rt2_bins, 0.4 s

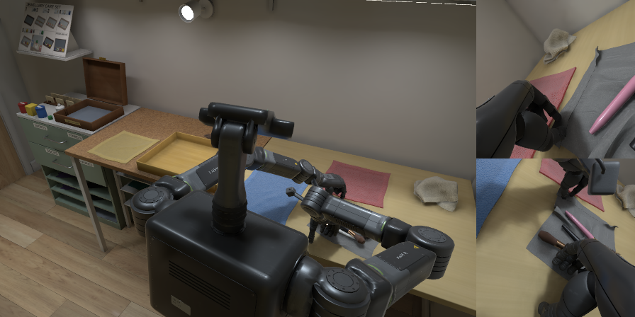R 491 -57 769, -12 3 -99, 97 -22 -12, 61, tips 15 9 124, 21 86 125, 4 85 125, -12 84 121, -28 87 109. L 719 -53 769, 24 -24 -94, -67 66 -34, 1, tips 15 -36 124, 16 -59 126, 6 -43 75, -10 -40 66, -21 -39 60. Base. Camera -337 -272 1602, 71 46 -54, 54 -84 -1

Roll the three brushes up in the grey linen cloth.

0 117 123 128 128 128 144 98 128 128 128 128 127 128 128 128 128 128 128 128 128 128 128 128 128 128 128 128 128 238 128 129 128 128 128 128 128 128 128 128 128 128 128 128 128 128 128 128
